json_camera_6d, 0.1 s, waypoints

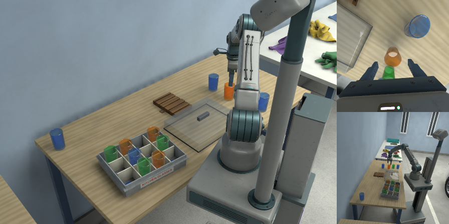R 321 -169 1841, 1 81 59, 15 -59 79, 84. Base. Camera 1076, -1 -81 -59
{"arm": {"position": [0.321, -0.169, 1.841], "rotation": [-0.988, -0.086, 0.128, 0.154, -0.587, 0.795], "gripper": 0.084}, "base": [0.000, 0.000, 0.000]}

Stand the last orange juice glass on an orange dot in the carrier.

{"arm": {"position": [0.320, -0.157, 1.851], "rotation": [-0.988, -0.087, 0.127, 0.154, -0.586, 0.796], "gripper": 0.084}, "base": [0.000, 0.000, 0.000]}
